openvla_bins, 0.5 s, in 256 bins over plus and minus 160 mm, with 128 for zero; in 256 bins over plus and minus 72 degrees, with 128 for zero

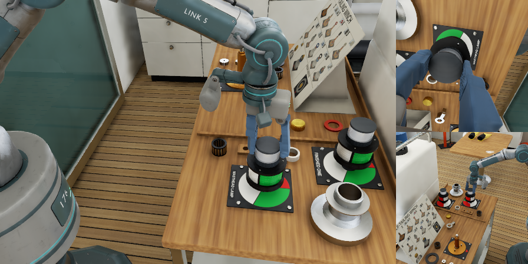R 132 33 721, 6 77 63, -94 -17 29, 55. Camera 634, -7 -76 -64

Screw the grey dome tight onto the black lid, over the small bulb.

132 123 134 130 159 153 125
